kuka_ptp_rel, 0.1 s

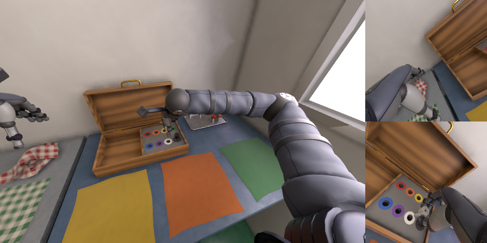R joints 96 39 -86 115 59 -86 76, 543 -111 125, 5 -1 -100, 100 -1 5, 15, tips 15 31 124, 24 62 126, 7 61 124, -10 42 56, -22 42 51. L joints 127 62 -100 109 87 -81 48, 519 280 255, 0 0 -100, -100 0 0, 96, tips 15 12 123, 21 -106 124, 4 -106 125, -13 -107 122, -28 -104 102. Torso joints 554. Base. Head -20 37. Camera 132 -29 479, 75 -27 -61, -34 -94 0

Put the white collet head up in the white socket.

R: PTP_REL {A1 -0.78, A2 -0.04, A3 -0.44, A4 0.33, A5 -1.01, A6 0.29, A7 0.57}
R: GRIP(0.9)
L: PTP_REL {A1 0.01, A2 0.07, A3 0.01, A4 0.04, A5 0.01, A6 0.00, A7 -0.03}
